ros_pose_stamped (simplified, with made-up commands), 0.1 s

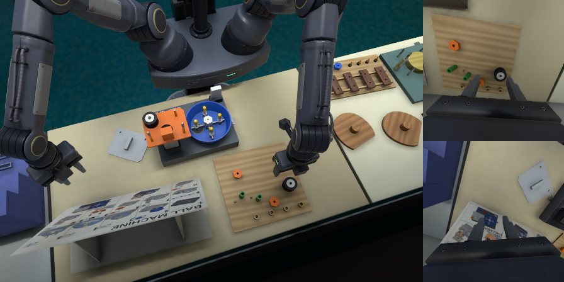R 455 -502 183, 0 0 -100, -49 87 0, 41. L 592 104 126, 1 0 -100, -1 100 0, 59. Base. Camera 781 -185 913, -40 11 -91, 27 96 0
right_pose: {position: {x: 0.4551, y: -0.5016, z: 0.1833}, orientation: {x: -0.253, y: 0.968, z: 0.001, w: 0.000}}
right_gripper: {position: 0.0406}
left_pose: {position: {x: 0.5922, y: 0.1044, z: 0.1262}, orientation: {x: -0.006, y: 1.000, z: 0.000, w: 0.006}}
left_gripper: {position: 0.0587}
base: {forward: 0.0000, left: 0.0000, turn_left: 0.000}

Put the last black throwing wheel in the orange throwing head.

right_pose: {position: {x: 0.4550, y: -0.5018, z: 0.1832}, orientation: {x: -0.253, y: 0.968, z: 0.002, w: 0.000}}
left_pose: {position: {x: 0.6126, y: 0.1261, z: 0.0914}, orientation: {x: 0.003, y: 1.000, z: -0.001, w: 0.001}}
